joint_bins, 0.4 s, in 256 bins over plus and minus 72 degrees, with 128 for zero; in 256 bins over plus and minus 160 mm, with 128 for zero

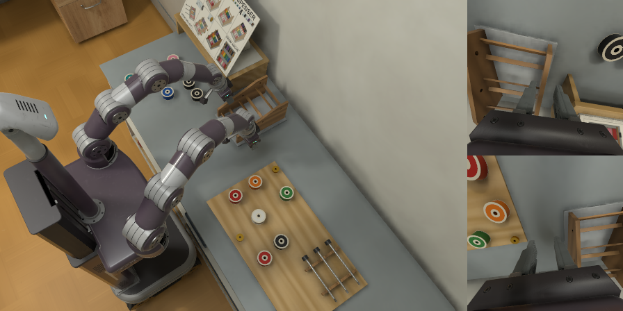R joints -17 45 8 75 -6 40 21, 581 -43 134, 21 -1 -98, -1 100 -1, 36. L joints 1 44 15 73 0 29 -1, 625 194 119, 33 0 -95, 1 100 0, 36. Torso joints 644. Base. Camera 86 -603 1548, 26 35 -90, 83 -55 2

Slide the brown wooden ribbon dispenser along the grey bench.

117 149 121 101 117 134 146 97 128 128 128 128 128 128 128 97 128 128 128 128
